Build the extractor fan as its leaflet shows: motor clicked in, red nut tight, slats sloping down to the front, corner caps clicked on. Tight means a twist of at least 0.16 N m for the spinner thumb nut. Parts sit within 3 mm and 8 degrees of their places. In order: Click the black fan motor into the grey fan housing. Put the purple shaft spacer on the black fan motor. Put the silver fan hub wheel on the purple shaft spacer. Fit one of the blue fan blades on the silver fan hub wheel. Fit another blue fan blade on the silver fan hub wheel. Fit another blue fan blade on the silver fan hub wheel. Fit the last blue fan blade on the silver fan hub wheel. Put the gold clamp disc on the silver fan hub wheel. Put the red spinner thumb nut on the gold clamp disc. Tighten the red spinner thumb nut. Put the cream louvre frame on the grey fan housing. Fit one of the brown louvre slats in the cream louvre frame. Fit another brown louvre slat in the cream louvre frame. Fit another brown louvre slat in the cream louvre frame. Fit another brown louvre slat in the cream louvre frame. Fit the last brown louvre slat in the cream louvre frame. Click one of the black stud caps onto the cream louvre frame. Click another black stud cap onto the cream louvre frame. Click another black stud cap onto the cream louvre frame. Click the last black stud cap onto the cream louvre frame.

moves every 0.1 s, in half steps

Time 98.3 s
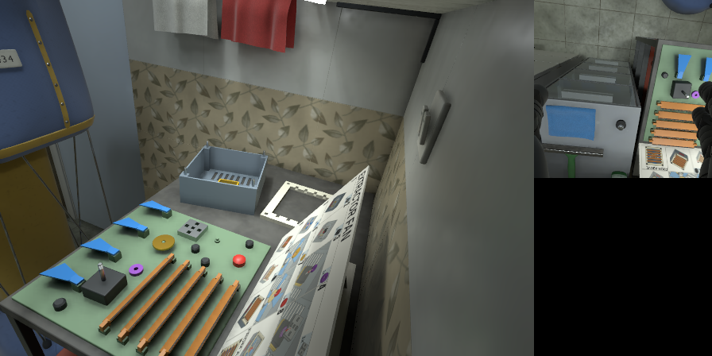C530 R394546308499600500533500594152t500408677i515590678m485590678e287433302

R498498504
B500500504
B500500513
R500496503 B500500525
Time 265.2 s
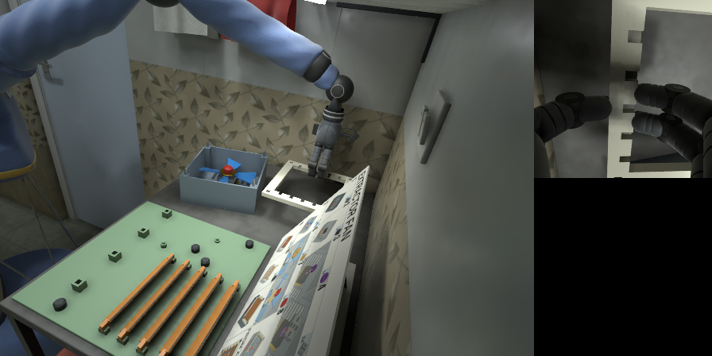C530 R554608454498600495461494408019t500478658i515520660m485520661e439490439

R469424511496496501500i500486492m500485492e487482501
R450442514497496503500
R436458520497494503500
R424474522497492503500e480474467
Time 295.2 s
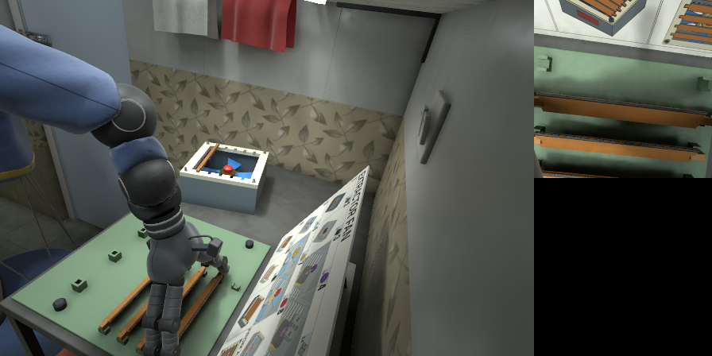C530 R481623336529595488469498405152t500394667i515602671m485606669e360491322

hold
hold
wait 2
R499490501
R497484503
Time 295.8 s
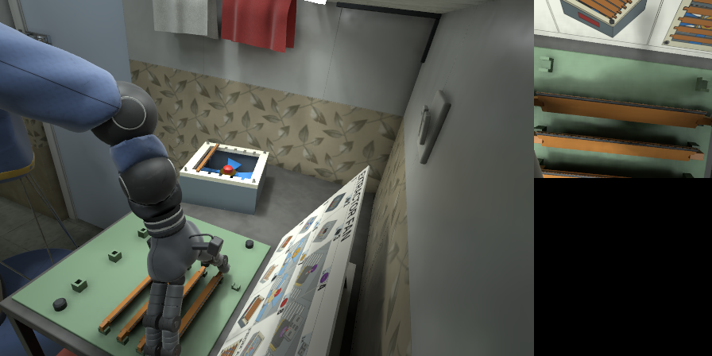C530 R481622336529595488469498405152t500394667i515602671m485606669e360491322

R496478507
R497474514
R498468530499498499500
R496464548500496497500
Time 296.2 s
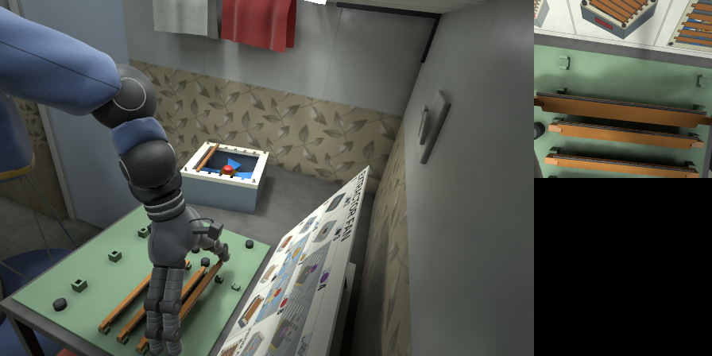C530 R481616341530595488470497405152t500394667i515602671m485606669e359488323

R494460569499496496500
R494458583500496494500
R495460593500494494500e510500504
R495464596499494493500e515502505
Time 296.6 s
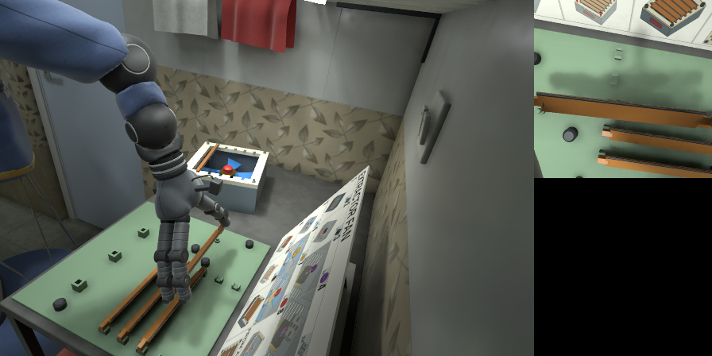C530 R480608359535593488473498404152t500394667i515602671m485606669e358485325

R493466597499494493500e521500508
R493464597500494494500
R495464599500494494500
R492466599499494493500
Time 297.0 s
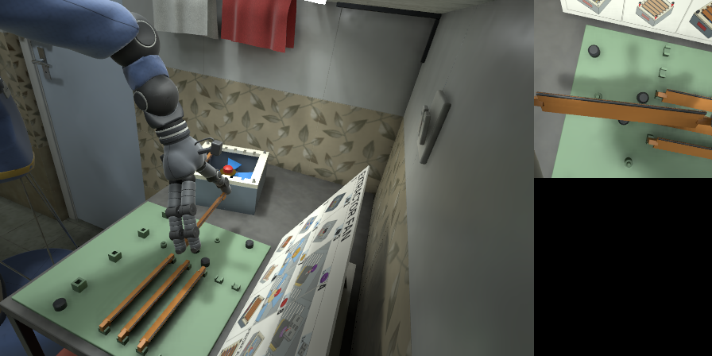C530 R479600381540591489477498403152t500394667i515602671m485606669e363483328

R493472600499494493500
R493476600499494493500
R493484600500492494500
R493488603500492494500
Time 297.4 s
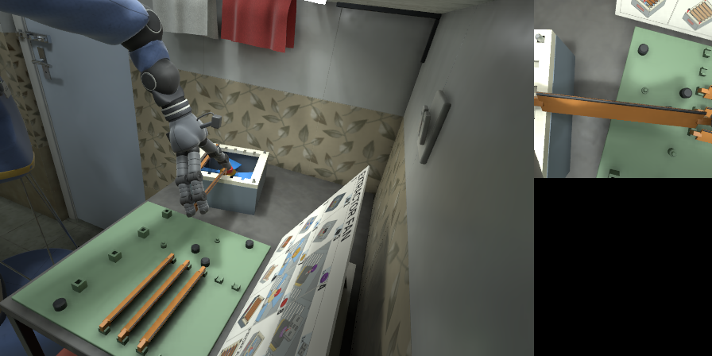C530 R478596403545589490482498402152t500394667i515602671m485606669e372482333

R493492603499494493500
R493494603499494493500
R492494596497494494500e567510538
R494494589499494493500m500497501e563512537
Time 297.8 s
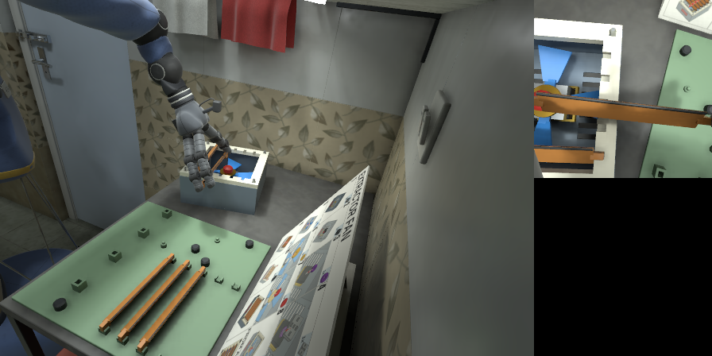C530 R477595425550586489486496401152t500394667i515602671m485606669e387481343

R492498585500494494500e555500547
R492498585500494494500
R492502582499496493500
R494506572500496494500
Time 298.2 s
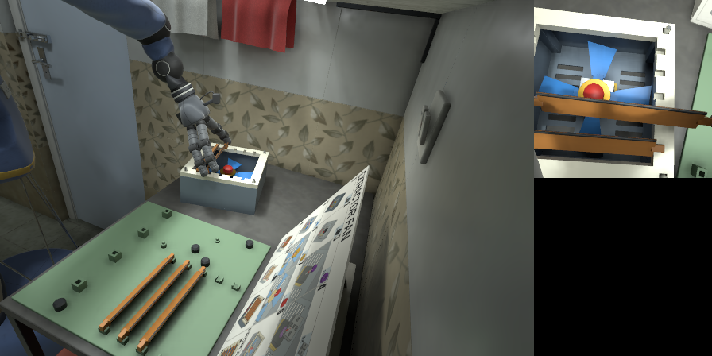C530 R476596442554584490488496401152t500394667i515602671m485606669e399476359

R494510561500496497500
R496510542500496497500
R497508525
R497504511501498499500
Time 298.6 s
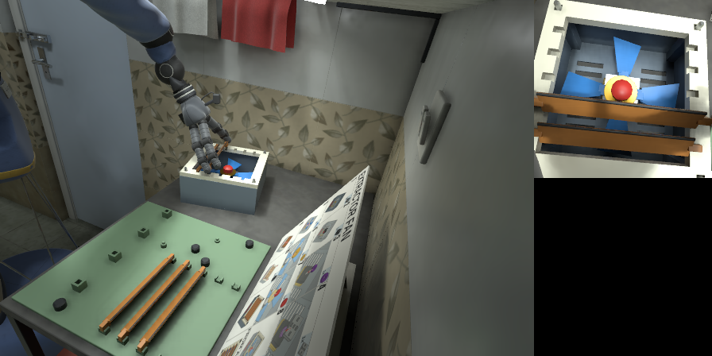C530 R475599452555583491490495401152t500394667i515602671m485606669e405472370

hold
hold
hold
hold
R499500501
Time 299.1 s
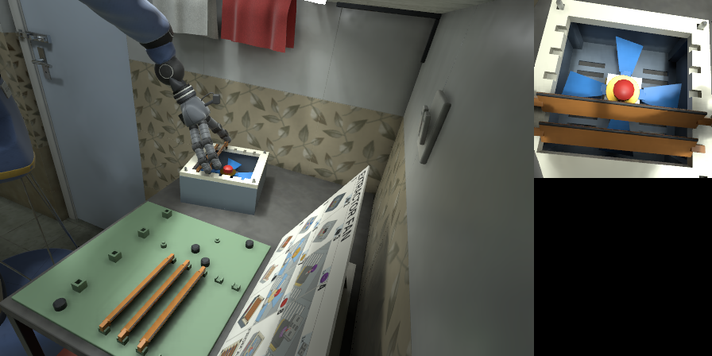C530 R475599452555583491491496401152t500394667i515602671m485606669e405473370

R499502501
R497502500
R497500500
R497500500
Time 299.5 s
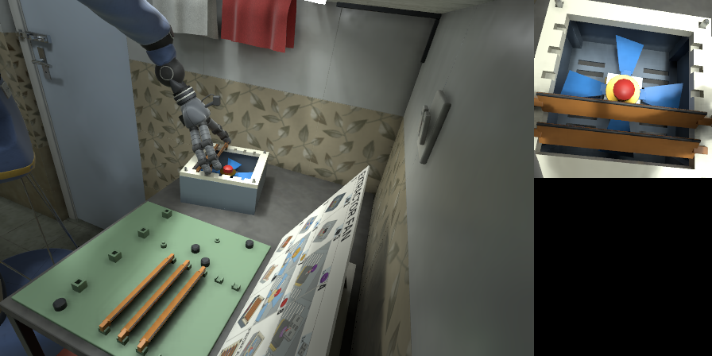C530 R476600452555583491491496401152t500394667i515602671m485606669e406473370

R497500500
R493500501
R491500503
R496500501501500510500
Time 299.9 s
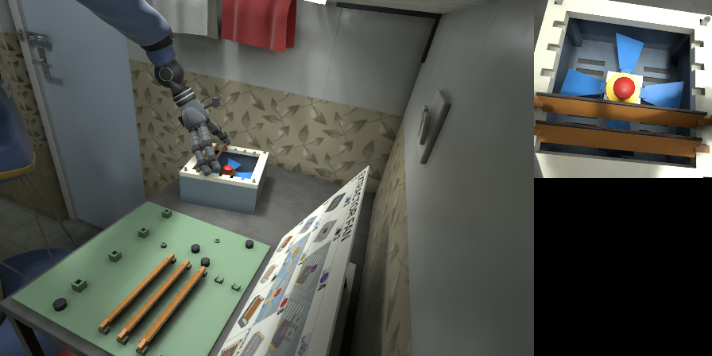C530 R475601452556583491491496401152t500394667i515602671m485606669e406473370

R500500500504498521500
R504498499506500527500
R504498499505500528500
R503500500504500524500
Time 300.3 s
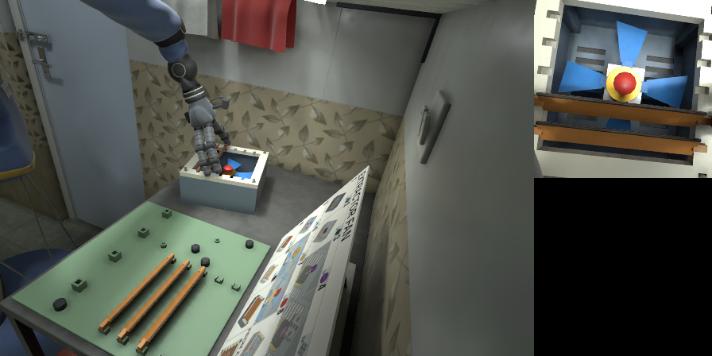C530 R476602452539592494492497400152t500394667i515602671m485606669e406477366

R503500500504500518500
R500498500501500510500
hold
hold
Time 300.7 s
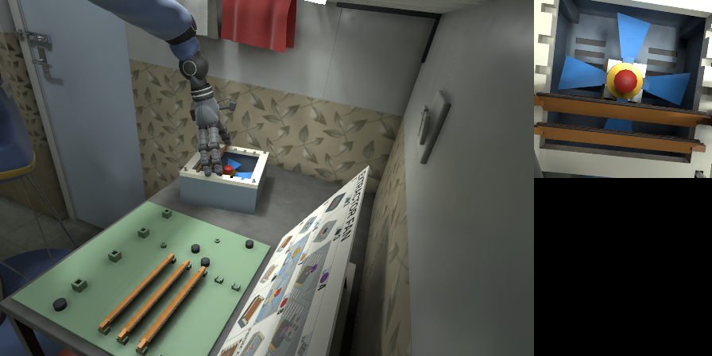C530 R476602452531595495492497400152t500394667i515602671m485606668e407478366

hold
Rt500501500m500499500
Rt500499499i500501499m500501499
Rt500498498i500503498m500503498
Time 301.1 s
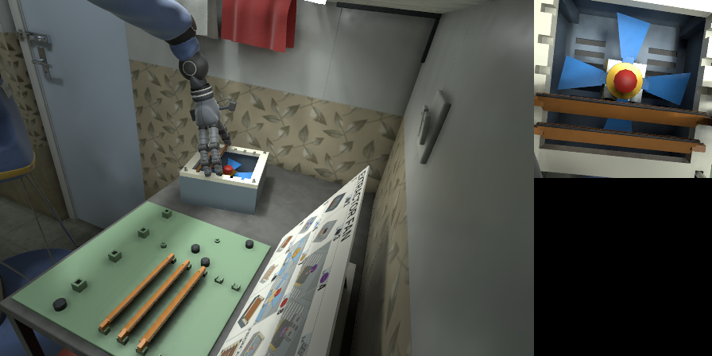C530 R476602452531595495492497400152t500394667i515602671m485606668e407478366

Rt500496497i500504497m500504497
Rt500495496i500505496m500505496
Rt500494495i500509494m500506495
R499496501t500495496
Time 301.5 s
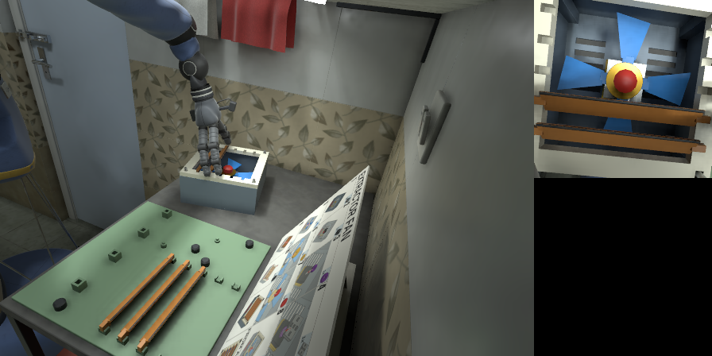C530 R476603452531595495492497400152t500389663i515607667m485611664e407478366

Ri500506496m500503498
Ri500503498
hold
R497496500
hold
R497494500
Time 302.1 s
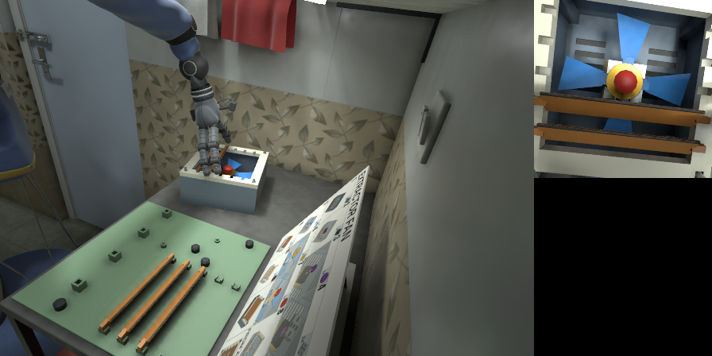C530 R476602452531595495492497400152t500386660i515613663m485614662e407478366

R497492500
R497486497
R497480491
R498476477
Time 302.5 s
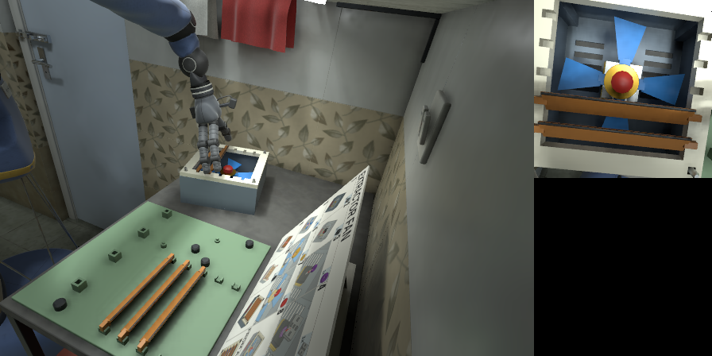C530 R476600450531595495492497400152t500386660i515613663m485614662e405477365

R498476460500502500500t500496496i500505497m500505497
R499478438500504500500
R499482421500506500500m500504498
R501492408500506500500t500498499e452510446
